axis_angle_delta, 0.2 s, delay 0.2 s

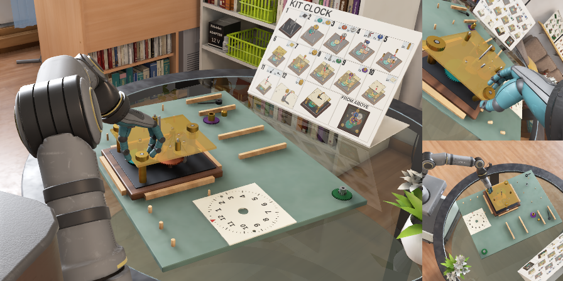R 527 193 99, 0 0 -100, 73 -68 0, 36, tips 11 14 105, 20 62 105, 6 63 105. Base. Camera -297 -236 649, 83 28 -49, 34 -94 3

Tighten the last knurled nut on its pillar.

position: 0.1 0.0 -0.1; rotation: 0.00 0.00 1.00 10.8; gripper: 3.3; thumb: 0.1 0.3 0.0; index: 0.0 0.0 0.0; middle: -0.1 0.0 -0.1
base: 0.0 0.0 0.0
